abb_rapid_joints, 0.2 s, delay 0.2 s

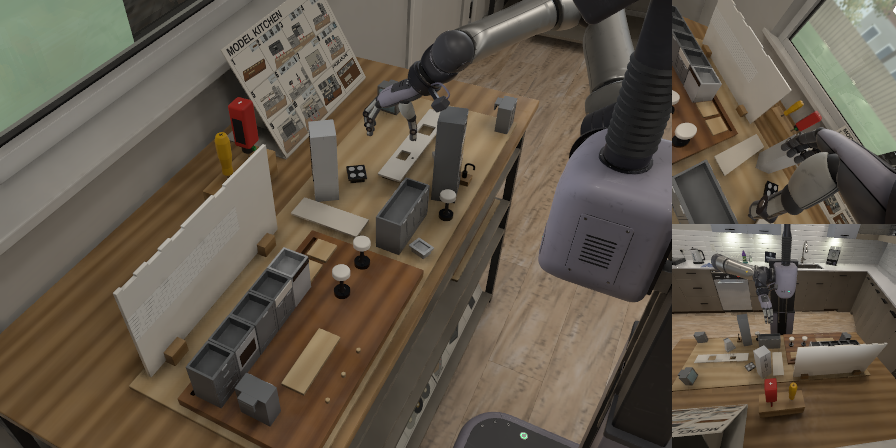R joints 137 63 53 127 -100 -58 55, 459 -134 259, 1 1 -100, 98 22 2, 69, tips 12 -2 105, 18 80 105, 4 80 105, -11 81 102. Torso joints 826. Base. Camera 42 790 993, 37 -62 -69, -88 -48 -4
MoveAbsJ [137.3,62.5,53.3,127.5,-100.0,-58.1,54.8], vmax, fine, tool0;
g_MoveTo 69.1;
Set_thumb [12.2,-1.6,104.8];
Set_index [17.5,80.1,105.4];
Set_middle [3.6,80.2,105.2];
Set_ring [-10.8,80.8,102.2];
Set_torso [826.2];
Set_base [0.0,0.0,0.0];

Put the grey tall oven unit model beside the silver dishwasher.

MoveAbsJ [138.6,66.0,53.5,127.8,-98.2,-59.9,50.6], vmax, fine, tool0;
g_MoveTo 69.0;
Set_thumb [12.4,-1.0,104.5];
Set_index [17.6,79.8,105.5];
Set_middle [2.9,80.2,105.0];
Set_ring [-10.9,80.6,102.2];
